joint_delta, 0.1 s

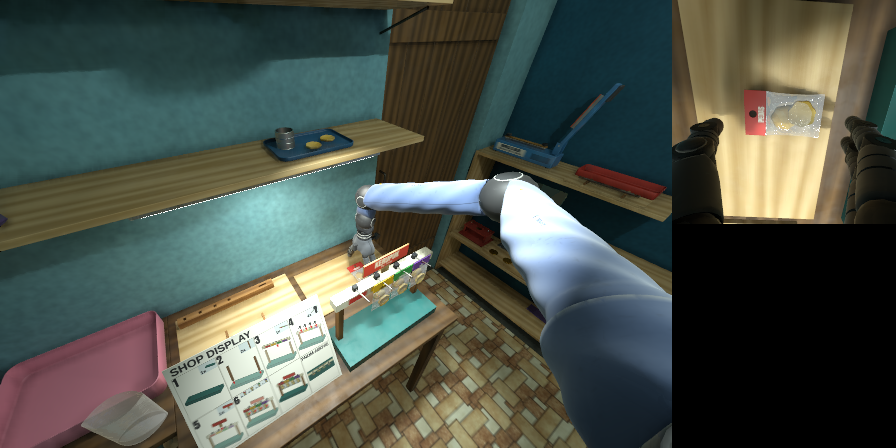R joints 81 33 -106 74 -68 -2 -68, 875 -271 78, 0 0 -100, -94 -35 0, 152, tips 0 -92 176, 15 91 178, -15 91 178. Torso joints 860. Base. Head -11 37. Camera 146 -21 908, 78 -14 -61, -18 -98 0

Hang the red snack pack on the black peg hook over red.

R494490495484498504493500i500500500m500500500 B500500500
